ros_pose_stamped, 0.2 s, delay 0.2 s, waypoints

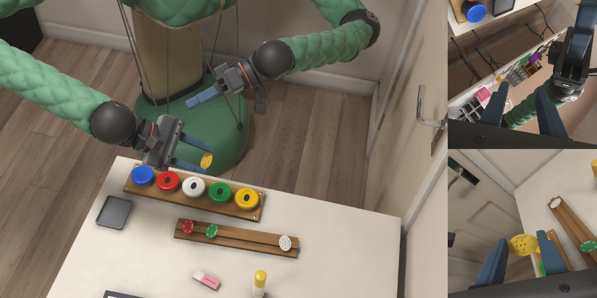R 792 -442 213, 56 67 -48, 50 -74 -45, 39. L 672 -391 253, -23 -91 -33, 52 -41 75, 36. Camera 1371 -811 1101, -51 37 -78, 58 81 1
right_pose: {position: {x: 0.7919, y: -0.4424, z: 0.2125}, orientation: {x: -0.848, y: -0.146, z: -0.388, w: 0.329}}
right_gripper: {position: 0.0389}
left_pose: {position: {x: 0.6721, y: -0.3909, z: 0.2529}, orientation: {x: 0.800, y: 0.161, z: -0.249, w: 0.521}}
left_gripper: {position: 0.0361}

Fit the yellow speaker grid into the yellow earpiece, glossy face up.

right_pose: {position: {x: 0.7221, y: -0.4676, z: 0.2718}, orientation: {x: -0.788, y: -0.066, z: -0.436, w: 0.429}}
right_gripper: {position: 0.0353}
left_pose: {position: {x: 0.6834, y: -0.4148, z: 0.2915}, orientation: {x: 0.749, y: 0.225, z: -0.294, w: 0.549}}
